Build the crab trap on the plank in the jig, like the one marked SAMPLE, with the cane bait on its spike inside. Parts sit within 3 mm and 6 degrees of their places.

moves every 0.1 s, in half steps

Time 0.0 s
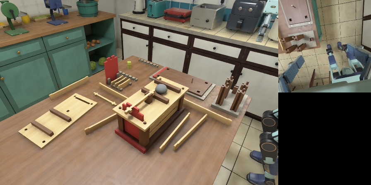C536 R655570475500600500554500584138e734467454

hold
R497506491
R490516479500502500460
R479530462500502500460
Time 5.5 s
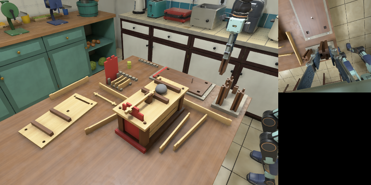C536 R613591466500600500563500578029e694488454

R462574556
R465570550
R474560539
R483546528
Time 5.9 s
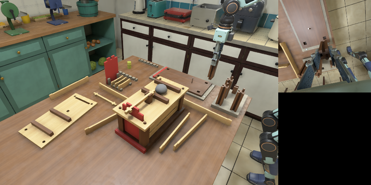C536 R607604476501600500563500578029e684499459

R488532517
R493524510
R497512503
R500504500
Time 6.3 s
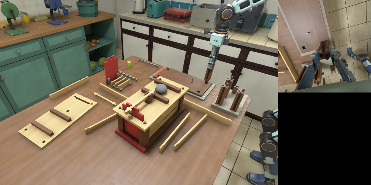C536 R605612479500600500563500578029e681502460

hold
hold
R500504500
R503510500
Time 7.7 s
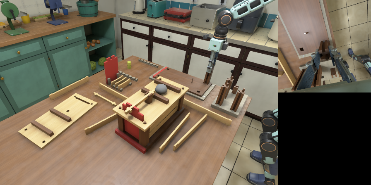C536 R605618479500600500563500578029e679505460

R500504500500498500513
hold
R500504500500500500500
hold
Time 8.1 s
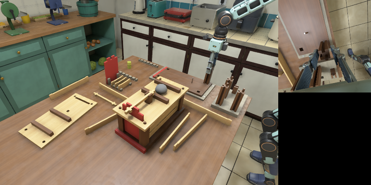C536 R605619479500600500562500578043e679505460

hold
hold
R500480500
R500460500
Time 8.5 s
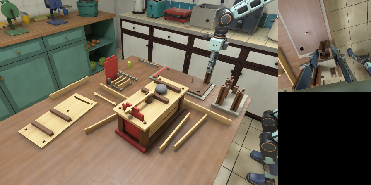C536 R605616479500600500562500578043e679504460

R504438496
R512432486500502500503
R530442459500506500500
R550462434500508497500
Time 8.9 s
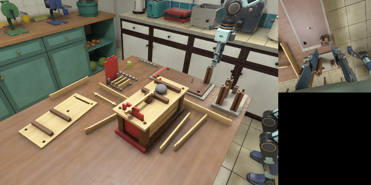C536 R610603473499600500565501576046e686496458

R560480422500512497500
R563492419500514500500
R565498417500516500500
R565498417499516499500
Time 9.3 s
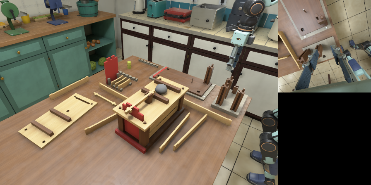C536 R621602458499600500571501570046e696486449

R565500417499518499500
R562500420500518497500
R563500419500518497500
R563500416499516499500
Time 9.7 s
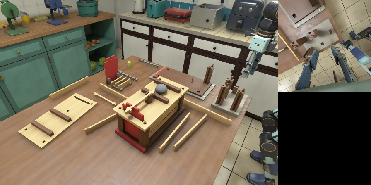C536 R637602437499600500581500558046e706479441

R565498417499516499500
R562498420500516500500
R558500427500512500500
R552500436499510499500
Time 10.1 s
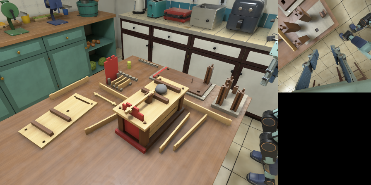C536 R650601420499600500587501549046e716475436

R537500452
R526500466499504499500
R513500482
hold
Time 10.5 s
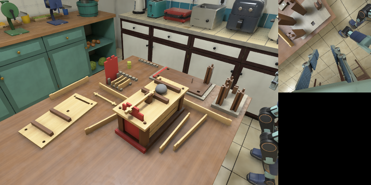C536 R655601414499600500588501547046e719474434

hold
hold
hold
B505497503
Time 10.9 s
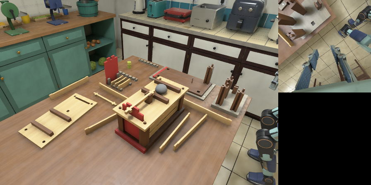C536 R655601414500600500588501547046e719474434

B513493509
B522488516
B531484523
B538480528
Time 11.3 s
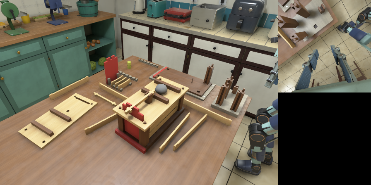C536 R651601418499600500586501552046e714474441

B545476533
B551473537
B556472540
B559471542
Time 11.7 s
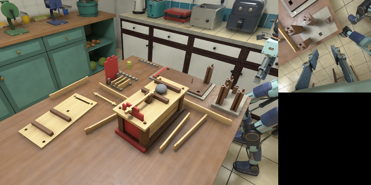C536 R641601428499600500579501561046e703474456

B561469544
B560469543
B558470542
B554472540
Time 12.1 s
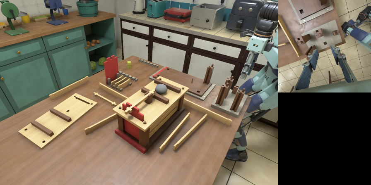C536 R629601438500600499570501571046e686474474

B551474537
B545477532
B539480528
B530484523
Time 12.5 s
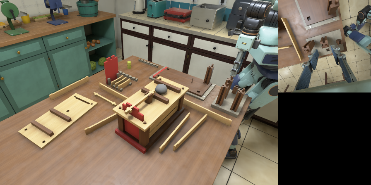C536 R619601443500600499563501577046e672474486

B523488517
B513493510
B505497504
hold
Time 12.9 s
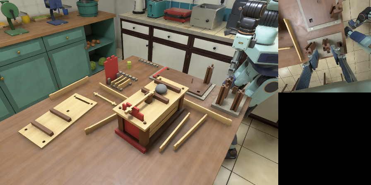C536 R617601445500600499561501579046e667474489

hold
hold
hold
R507510502
R511518503
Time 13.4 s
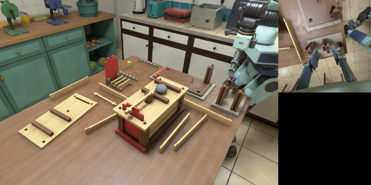C536 R618602445500600499561501579046e667474489

R508522503500502500500
R504520501
R503512500
hold
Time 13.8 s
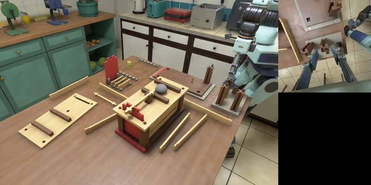C536 R619606445500600499562501578046e666475488

hold
hold
R499516499
R499534499500502500500
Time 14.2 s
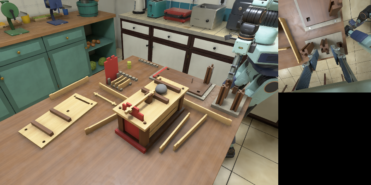C536 R619608445500600499562501578046e666476487

R500546500
R500548500
R500540500
R500528500
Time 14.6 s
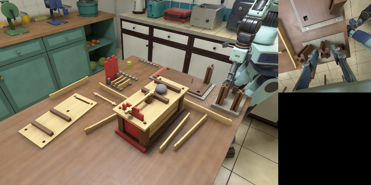C536 R619618445500600500563500578046e661479482

R501514501
hold
hold
R499498499500500500460
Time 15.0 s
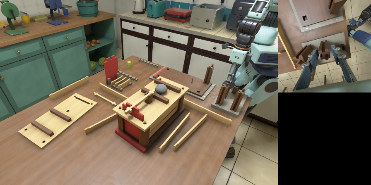C536 R619619445500600499563501578046e661480481

R499500499500500500460
R500500500500500500460
R500500500500500500461
hold
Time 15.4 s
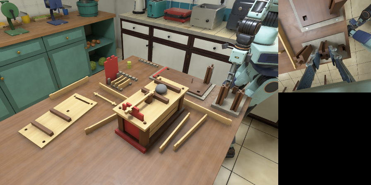C536 R619619445500600499563501578030e661480481

R500500500
hold
hold
R500484500
R499466501
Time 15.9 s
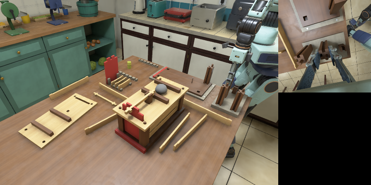C536 R619616445500600499563501578029e661480482

R494452506500498500500
R487446515500496500500
R470436532500488500500
R455430549500482500500
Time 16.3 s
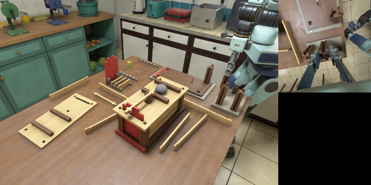C536 R614604450499600499557501582029e665475490

R445430559501476499500
R441434563501470499500
R443438564500464500500
R440442567501460501500
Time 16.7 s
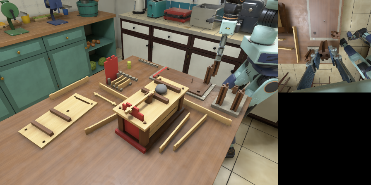C536 R603591462500600499539501592029e666471500

R435460571501456501500
R431484573501450501500
R428510575500446500500
R431528575501446501500
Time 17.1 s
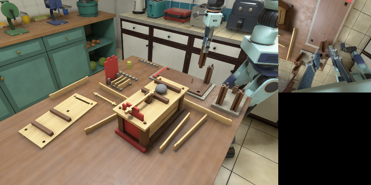C536 R587587481500600499499501600029e660472504

R430536577501444501500
R431538575501444501500
R431538575500446503500
R430538577500448503500
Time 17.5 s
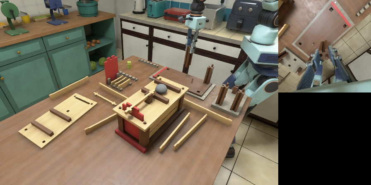C536 R572596498500600499458501591029e647478508

R431536575500450503500
R431538575500452503500
R434538573501458501500
R438538568501464501500
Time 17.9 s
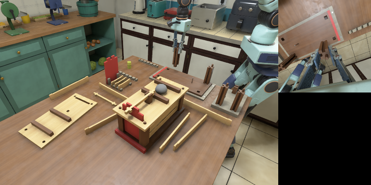C536 R557604514501600500430501572029e633487515

R450536554500474503500
R464530541499482501500
R477524525501490501500
R487520513501496501500
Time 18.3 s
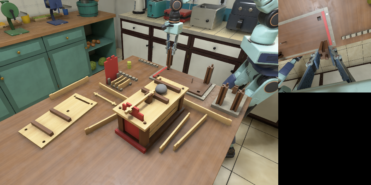C536 R550611522500600500422500563029e625494521

R494512506
hold
hold
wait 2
R501502501500498500500
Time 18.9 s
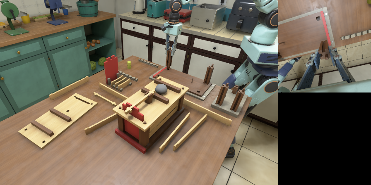C536 R550612523500600500422500563029e624495521

R501506501501498499500
R501512501
R500516500
R500516500
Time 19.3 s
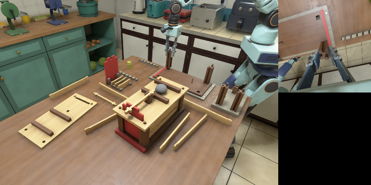C536 R550614523500600500422500562029e623496521

R500518500
R500520500e493508493
R500518500
R500510500
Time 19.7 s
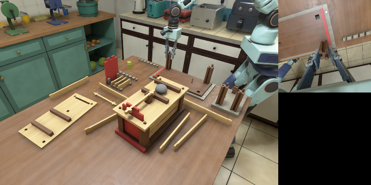C536 R550618523500600500422500562029e622498520

hold
hold
R500500500500500500513
hold
hold
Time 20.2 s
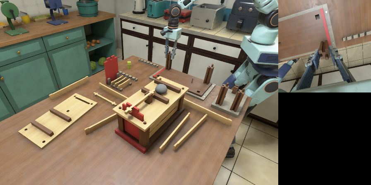C536 R550618523500600500422500562037e622498520

R500500500
hold
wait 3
R500480500
R500458500
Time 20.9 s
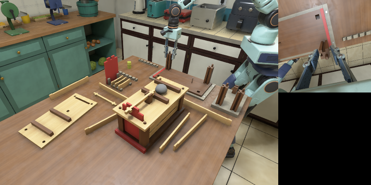C536 R550618523501600500422500562043e622497520

R500434500
R504422493500500500503
R525440465
R546470433
